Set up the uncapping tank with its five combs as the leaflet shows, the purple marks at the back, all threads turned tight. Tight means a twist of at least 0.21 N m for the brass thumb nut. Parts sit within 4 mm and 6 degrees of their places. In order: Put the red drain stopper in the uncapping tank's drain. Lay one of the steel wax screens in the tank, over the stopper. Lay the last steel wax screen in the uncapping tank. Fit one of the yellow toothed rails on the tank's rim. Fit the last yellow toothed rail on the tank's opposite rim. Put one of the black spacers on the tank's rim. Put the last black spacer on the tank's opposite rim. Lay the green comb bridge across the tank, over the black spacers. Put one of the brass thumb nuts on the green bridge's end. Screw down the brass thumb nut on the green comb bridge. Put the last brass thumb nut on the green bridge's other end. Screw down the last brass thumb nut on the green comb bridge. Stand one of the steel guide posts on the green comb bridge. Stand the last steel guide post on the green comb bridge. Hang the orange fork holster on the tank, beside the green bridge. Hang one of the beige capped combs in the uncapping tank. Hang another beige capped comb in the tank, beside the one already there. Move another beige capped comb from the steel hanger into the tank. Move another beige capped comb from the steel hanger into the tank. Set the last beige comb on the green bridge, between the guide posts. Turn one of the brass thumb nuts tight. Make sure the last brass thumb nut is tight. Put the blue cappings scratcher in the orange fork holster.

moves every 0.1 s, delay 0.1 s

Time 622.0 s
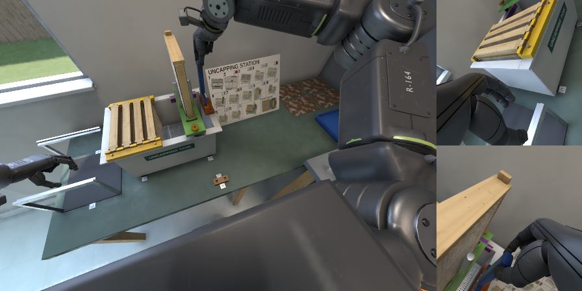C558 R486564369485598490467504594011t513523605i514554606m506538553r492536547l482535543e573528325 L386605290500600500474500403042t513488604i520433606m505433605r492467556l482467550e379546195 E481557

R502505497502500501500
R502506496503500501500
R502506496503500501500
R502506496502500501500
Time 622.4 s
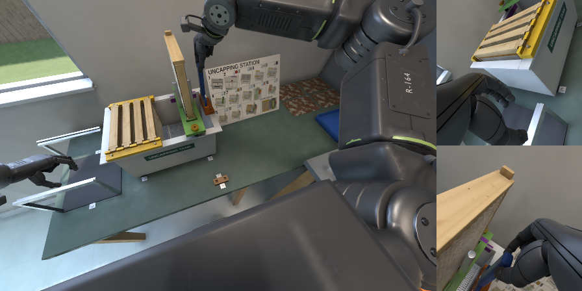C558 R486566368484598493467501594011t513523605i514554606m506538553r492536547l482535543e574529325 L386605290500600500474500403042t513488604i520433606m505433605r492467556l482467550e378546195 E481557

R502506498
R502506499
R502506499
R502506499
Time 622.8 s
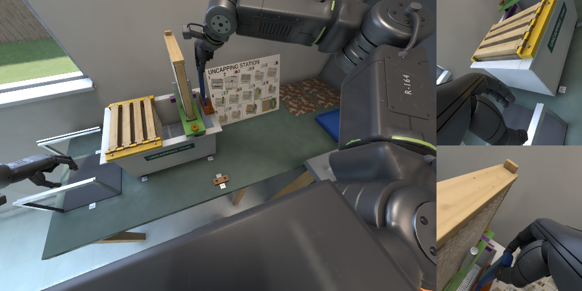C558 R487568368483598494467500594011t513523605i514554606m506538553r492536547l482535543e575531325 L386605290500600500474500403042t513488604i520433606m505433605r492467556l482467550e378546195 E481557

R501506499
R501504499
hold
hold
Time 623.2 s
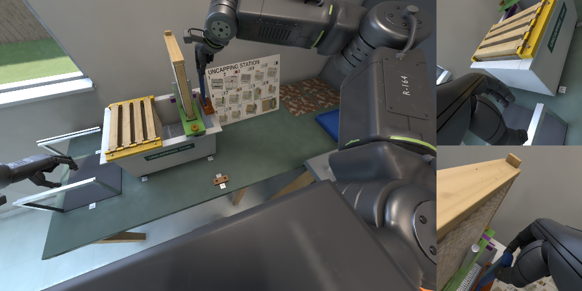C558 R487570368483598494467500594011t513522605i513554606m506538553r492536547l482535543e575531325 L386605290500600500474500403042t513488604i520433606m505433605r492467556l482467550e378546195 E481557

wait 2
Rt500512496i501488496
Rt500504499i500496499
Rt500499500i500501500
Rt500499500
Rt500498500i500502500
Rt500498500i500502500
Rt500495500i500506500m500500501r500499501l500499501
Rt500494500i500508500m500499505r500499504
